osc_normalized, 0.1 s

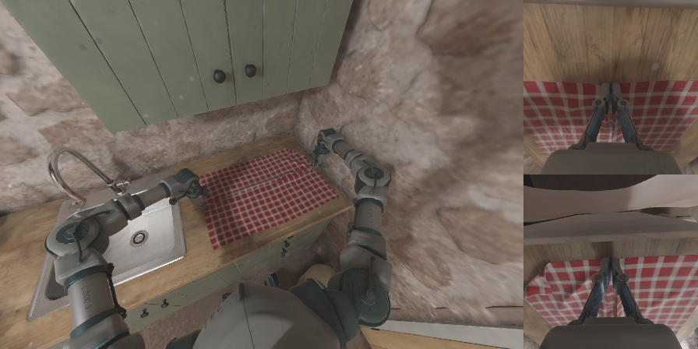R 580 -537 934, 1 -1 -100, -100 -5 -1, 3. L 545 99 935, 2 0 -100, 100 5 2, 3. Base. Head -20 52. Camera 77 -29 1683, 58 -21 -79, -34 -94 0

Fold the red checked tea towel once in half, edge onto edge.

[0.004, -0.002, 0.123, 0.004, -0.063, 0.001, 0.90, 0.004, 0.015, 0.126, 0.002, -0.070, 0.000, 0.90, 0.002, 0.000, 0.000, 0.000, 0.000]
